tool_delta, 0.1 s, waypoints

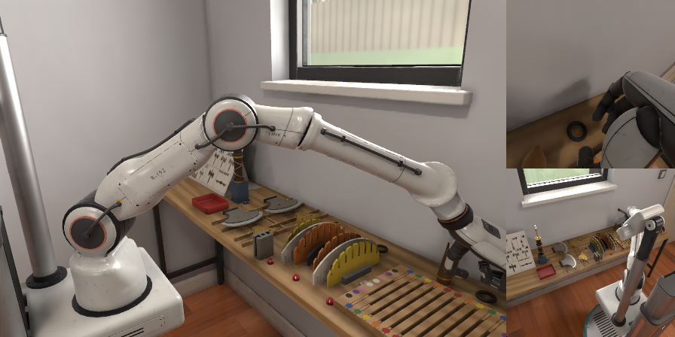R 490 504 718, 5 97 22, 94 3 -34, 28, tips 23 32 155, 23 101 156, 9 61 105, -14 57 94, -31 55 84. Base. Camera 555, -1 29 96, 100 4 0

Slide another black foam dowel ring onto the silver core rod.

R497518510496500502499t500501500i500500500m500500500r500501499l500500500 B499501500
